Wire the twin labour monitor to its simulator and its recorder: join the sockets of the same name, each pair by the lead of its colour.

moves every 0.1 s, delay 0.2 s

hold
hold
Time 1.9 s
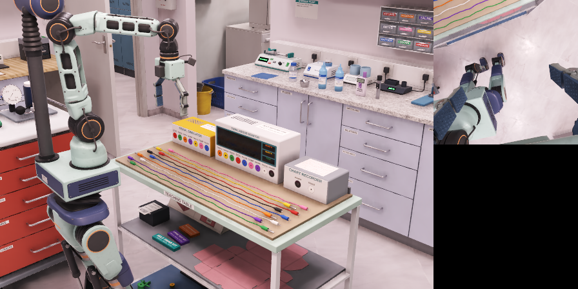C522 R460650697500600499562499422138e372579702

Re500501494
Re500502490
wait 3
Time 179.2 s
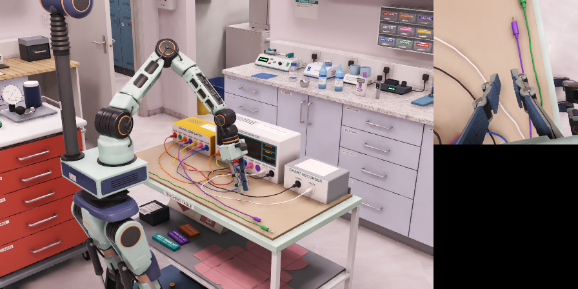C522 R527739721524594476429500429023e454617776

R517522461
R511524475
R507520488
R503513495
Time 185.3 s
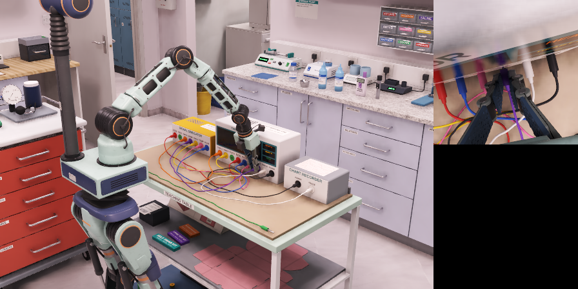C522 R541747797524594523569500427012e463619768

R508499508
R510499509
R511499511
R501501501501500498500
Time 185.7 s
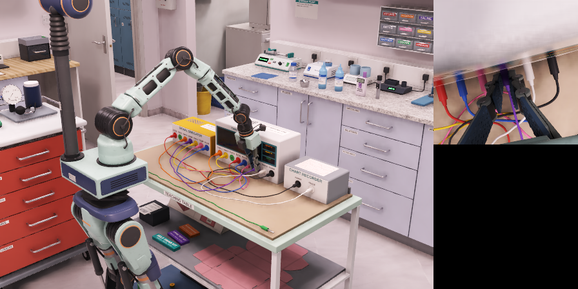C522 R541747797522595522569500427013e463620770

R500501500
hold
hold
hold
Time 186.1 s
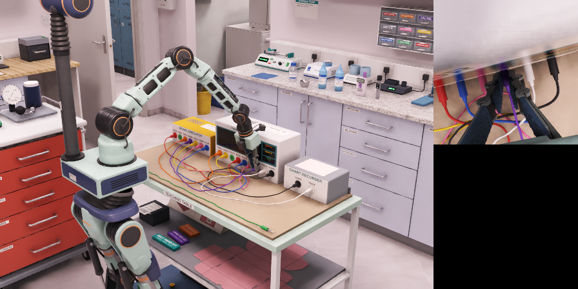C522 R541747797524594523569500427012e463619769

hold
R499500500501500499500
R498500499
hold
hold
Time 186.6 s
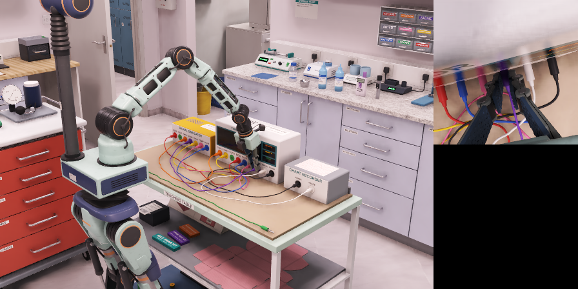C522 R541747797525594523569500427013e463618767

R500500500500500500500
hold
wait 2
R500500500500500500510
hold
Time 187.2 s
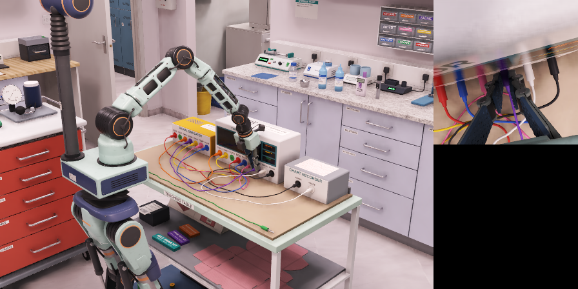C522 R541747797525594523569500427012e463618767

hold
hold
R498497498
R493489494500500501500
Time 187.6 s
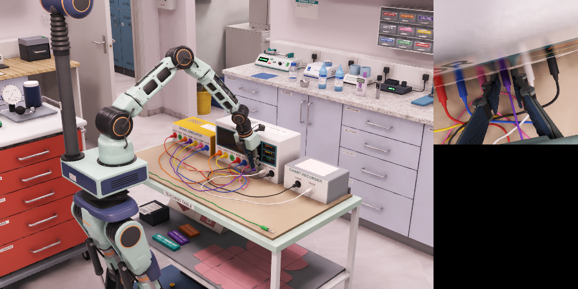C522 R541747797525594523569500427023e463618767

R482481494500499501500
R465477498500498500500
R449481505499495500500
R441489512499489500500
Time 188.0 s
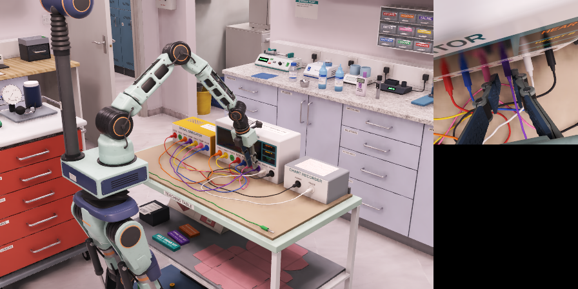C522 R533741795525594524570500428023e457610764

R439497518500483500500
R438500520500479501500
R438501520499476501500
R438501521499474501500e490490493
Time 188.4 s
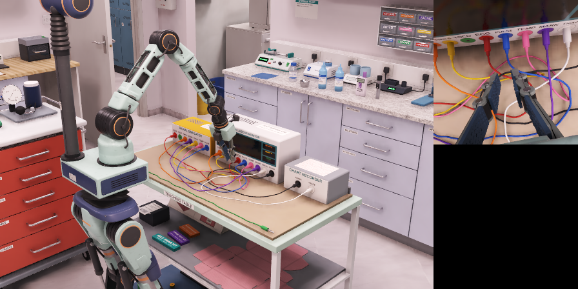C522 R507738802519594529584500445023e449599759

R438502520500473501500e492492495
R438502520500473501500
R438501520500472501500
R438501520500471501500
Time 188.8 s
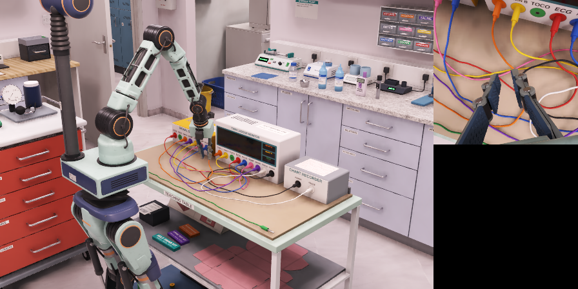C522 R480738811507594533598499482023e444596757

R438501520500471501500
R437501521500472500500
R437501521500473500500
R438501520500474501500
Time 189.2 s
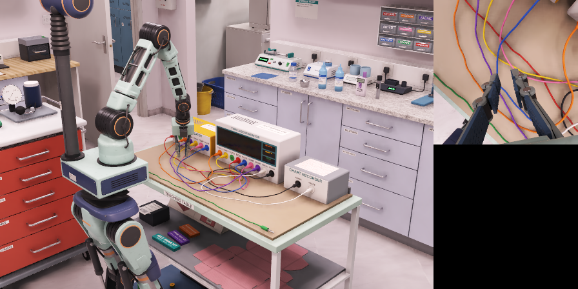C522 R454738820492594532597500525023e440595760

R438501520500476501500e482503518
R438502520500478501500e478504520
R438504520500481501500e478506521
R441509519501487500500e479509522
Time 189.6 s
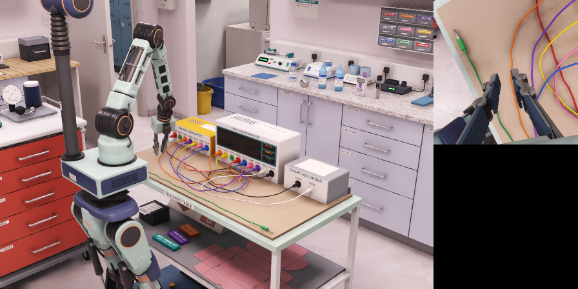C522 R427739829481594527582500558023e431596767

R447515517501492500500
R459522513
R474524509
R486520505
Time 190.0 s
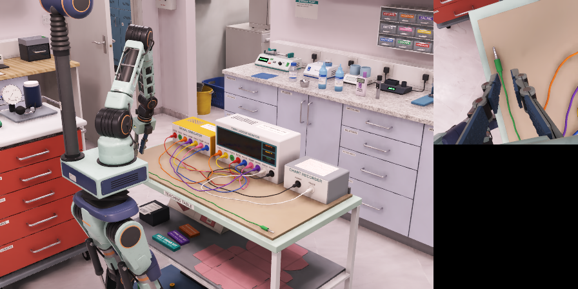C522 R404746836478594524573500569023e423601778

R494513502
R498506501
hold
R500500500
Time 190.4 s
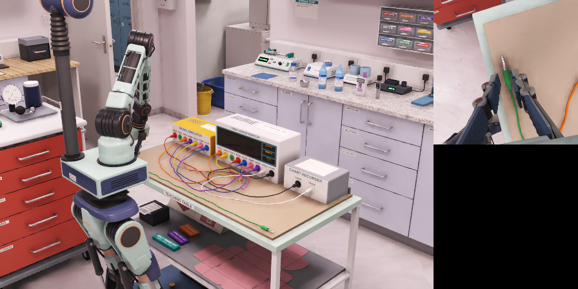C522 R400752838477594525573500568023e424606783

hold
R501502500
R502507500500500501500
R502511500
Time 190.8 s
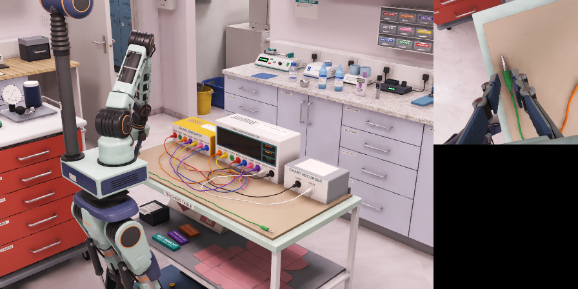C522 R400752838477594525573500568023e425607783

R501513500
R500510500
hold
hold
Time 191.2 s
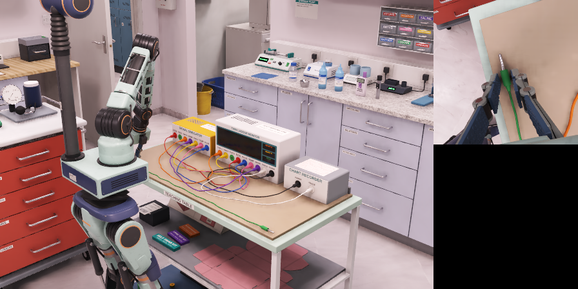C522 R401757838476594525573500568022e429611785

hold
R500502500500500500478
hold
hold
hold
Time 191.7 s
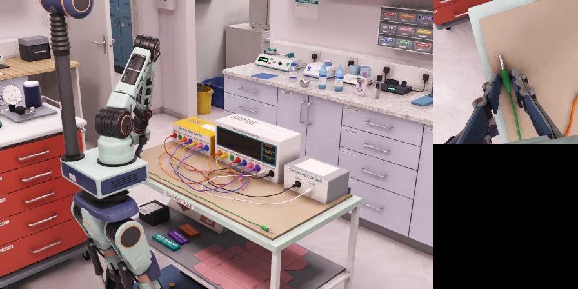C522 R401757838477594525573500568016e429611785

hold
hold
hold
hold
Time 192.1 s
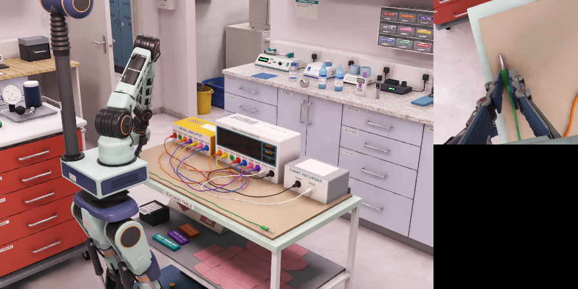C522 R401757838477594525573500568013e430611785

R500491499
R500479500499501500500
R505465507499509500500
R511459515500518500500
R517466524500525500500
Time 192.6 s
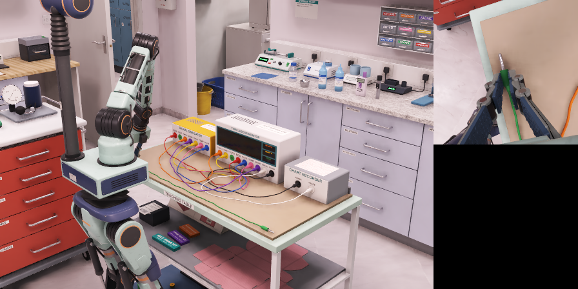C522 R401751838477594525575500567013e424604781

R521478530500530500500
R522489533500531500500
R523495532500531500500e462507511
R523499530500532500500
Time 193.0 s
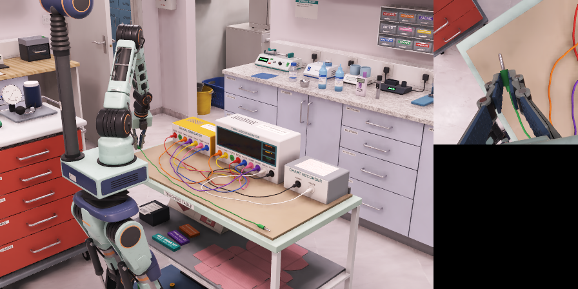C522 R409738849488594532594501533013e409599778

R522500530500532500500
R522501529500532499500
R523501530500532499500
R524501532500532499500
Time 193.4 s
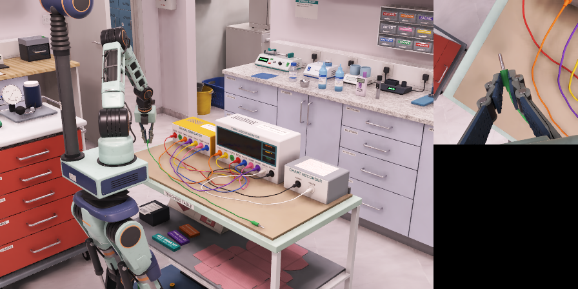C522 R419737862503594533599501487013e392607785

R526502534501532499500
R529505537501531500500e478551526
R531509538501528500500
R527516533501517500500
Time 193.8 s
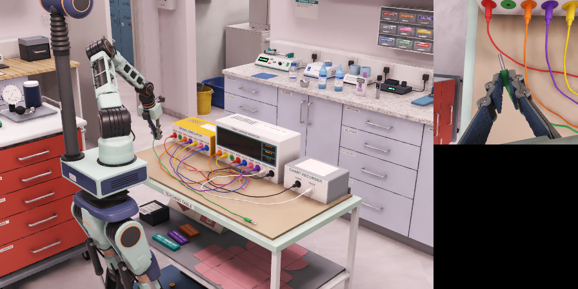C522 R430738876519594528582500443013e378626795

R523519526
R517517517
R510513510501500500500
R504507504
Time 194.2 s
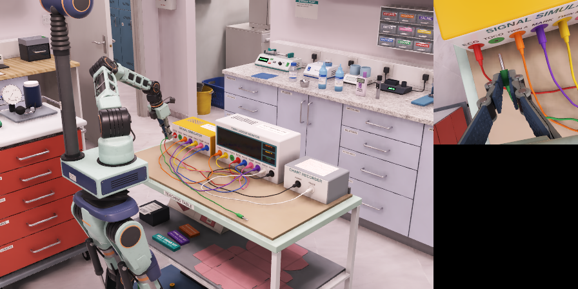C522 R441745889525594523569500427013e384642804

hold
hold
hold
R500500501
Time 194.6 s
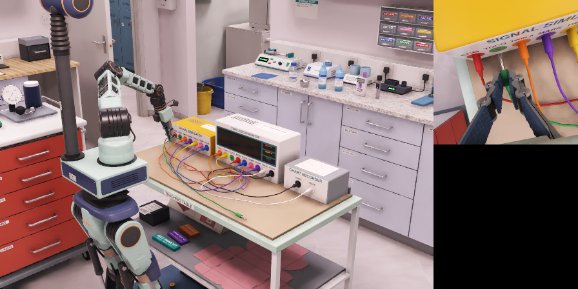C522 R443747891525594524569500427013e385643805

R501499502
R503499503
R504500503
R504500503
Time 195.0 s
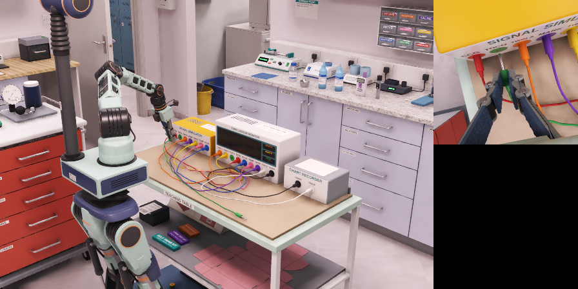C522 R443747891525594524568501427013e386644805

R503500503
R503500504
R504500504
R504500504
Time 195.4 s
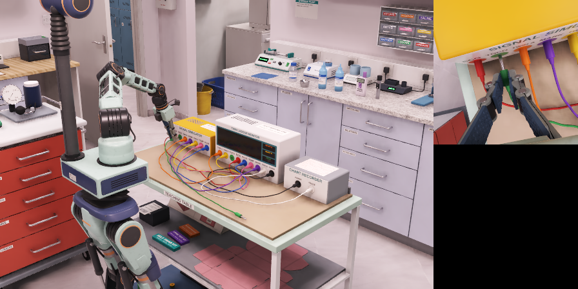C522 R445747893525594524568500427013e388645806

R504500504
R504500504
R504500504
R504500504
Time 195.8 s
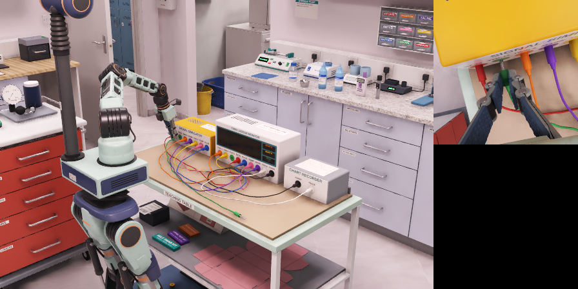C522 R446747894524594524568500427013e390647806

R505500504
R505500505501500499500
R506500505
R506499506
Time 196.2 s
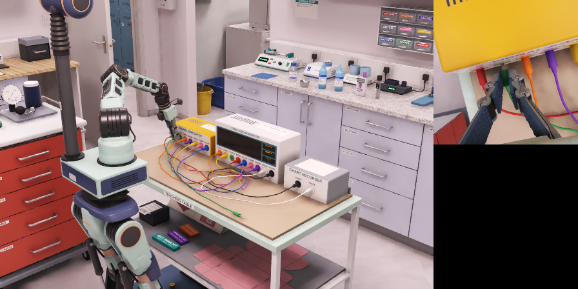C522 R447747895524594523568500427013e391648807

R507499507
R508499507
R507499507
R508499507
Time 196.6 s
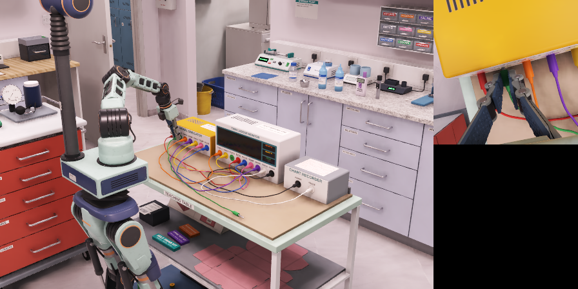C522 R449747897525594523568500427013e393649808

R508499507
R509498509
R511498510
R512498512
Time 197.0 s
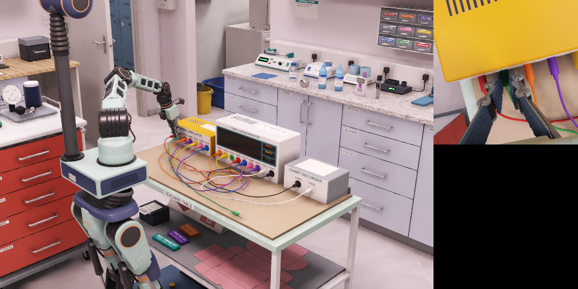C522 R449747897524595522568500427013e395651808

R501501501500500500500
R500501500
hold
hold
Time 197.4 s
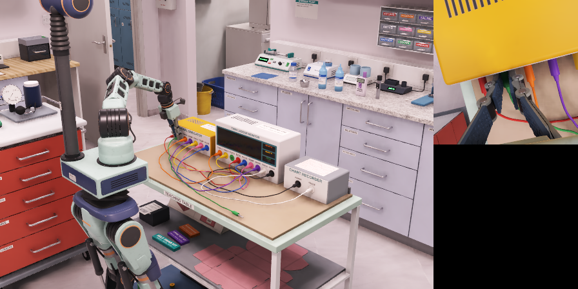C522 R450748897523595521568500427013e396651808

hold
hold
R499501499
R498501498
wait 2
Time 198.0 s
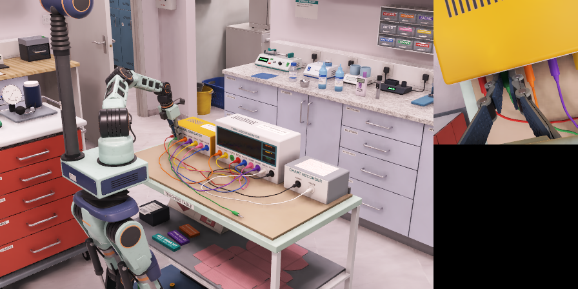C522 R450748897523595522568500427013e395651808

R500500500500500500500
hold
hold
hold
R500500500500500500510
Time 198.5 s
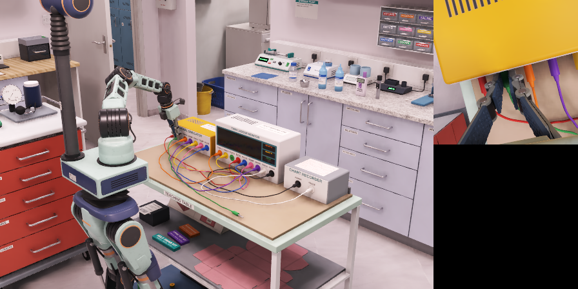C522 R450748897524595522568500427013e395651808

hold
hold
hold
R499499499
R495492495
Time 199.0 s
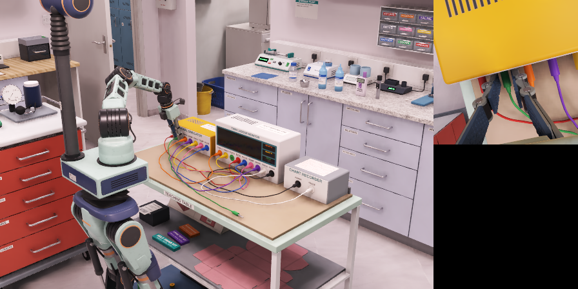C522 R450748897524595522568500427023e395651808

R491483490
R495477474
R504477455499500500500
R513484443499504501500
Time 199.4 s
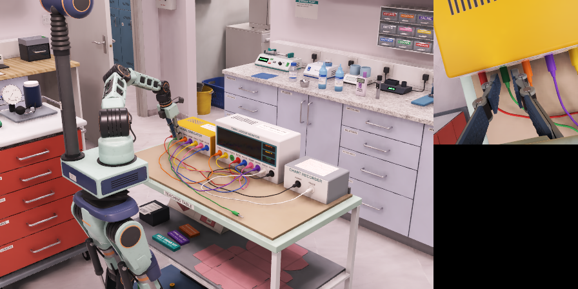C522 R447743894523595523569500427023e390641805

R520493439499510501500e491465482
R524500438499514500500
R525501438499516500500
R526501437499519500500
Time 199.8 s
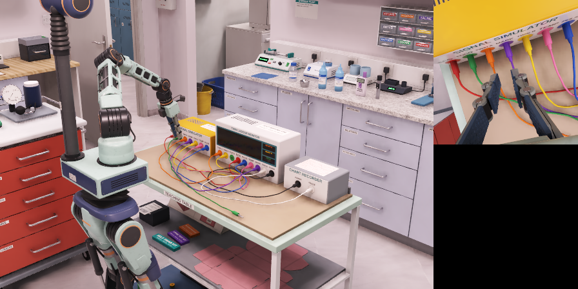C522 R454737870525595520562501421023e387624797

R526501438499520500500
R526502438499521499500e499490493
R527501438499522499500e499494495
R526501438499522500500e502495497
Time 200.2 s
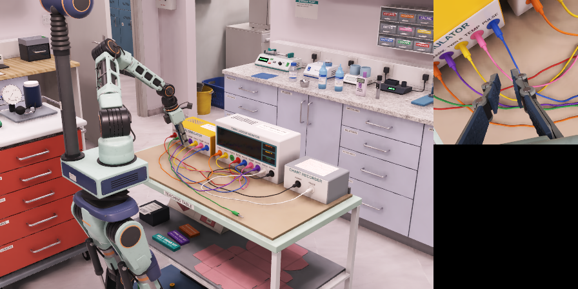C522 R464737843529595513538501408023e387616792

R526501438499523500500
R526501439499524500500
R525501439499523500500
R525502438499523500500
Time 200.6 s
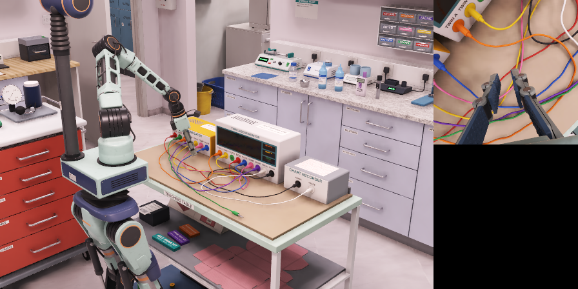C522 R475738816532595502505501400023e391613790

R526501438499523500500e518503505
R526501439499523499500
R525501439499522499500
R525501438499522500500
